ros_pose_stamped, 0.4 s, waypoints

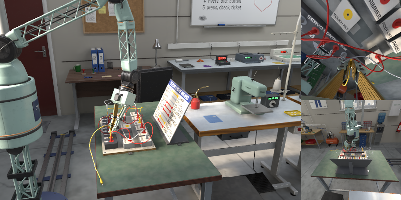R 560 -103 892, -38 -31 -87, 64 -77 0, 9. Base. Camera 489 -1459 1556, 20 92 -34, 98 -21 0
pose: {position: {x: 0.5595, y: -0.1034, z: 0.8921}, orientation: {x: 0.910, y: 0.329, z: -0.237, w: 0.086}}
gripper: {position: 0.0085}
base: {forward: 0.0000, left: 0.0000, turn_left: 0.000}

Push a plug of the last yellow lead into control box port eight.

pose: {position: {x: 0.5595, y: -0.1034, z: 0.8841}, orientation: {x: 0.910, y: 0.330, z: -0.236, w: 0.086}}
gripper: {position: 0.0000}
base: {forward: -0.0001, left: 0.0000, turn_left: 0.000}
